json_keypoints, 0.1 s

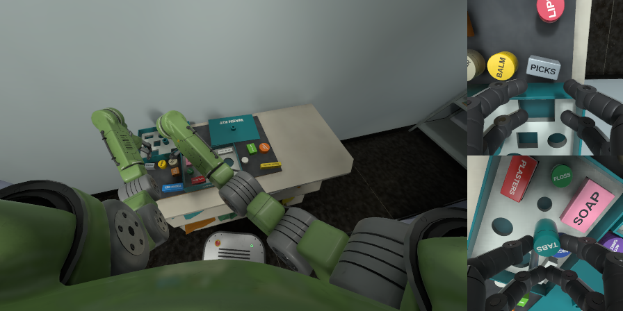R 474 195 162, 15 -14 -98, 67 74 0, 22, tips 18 -17 146, 18 21 146, -18 6 145, -18 -5 146. L 482 495 114, 0 0 -100, -27 96 0, 36, tips 19 26 147, 18 -26 147, -18 -26 147, -18 25 146. Base. Camera 103 9 788, 52 3 -85, 7 -100 0
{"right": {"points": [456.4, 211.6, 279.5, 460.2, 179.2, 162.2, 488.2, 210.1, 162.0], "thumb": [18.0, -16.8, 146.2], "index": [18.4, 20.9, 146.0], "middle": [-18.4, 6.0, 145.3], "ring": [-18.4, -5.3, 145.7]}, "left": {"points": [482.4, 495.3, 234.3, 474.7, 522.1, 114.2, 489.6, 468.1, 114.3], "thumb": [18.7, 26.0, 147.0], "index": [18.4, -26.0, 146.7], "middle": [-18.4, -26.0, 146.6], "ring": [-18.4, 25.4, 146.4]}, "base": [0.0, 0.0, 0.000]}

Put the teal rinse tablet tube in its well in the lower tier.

{"right": {"points": [456.2, 210.3, 258.3, 465.3, 184.2, 140.8, 483.3, 204.1, 140.8], "thumb": [18.0, -8.0, 142.7], "index": [18.4, 8.1, 141.4], "middle": [-18.4, -4.7, 140.1], "ring": [-18.4, 5.7, 140.4]}, "left": {"points": [482.3, 495.2, 234.4, 474.6, 521.7, 114.3, 489.4, 468.1, 114.4], "thumb": [18.7, 25.7, 146.7], "index": [18.4, -26.0, 146.8], "middle": [-18.4, -25.9, 146.7], "ring": [-18.4, 26.0, 146.8]}, "base": [0.0, -0.1, 0.000]}
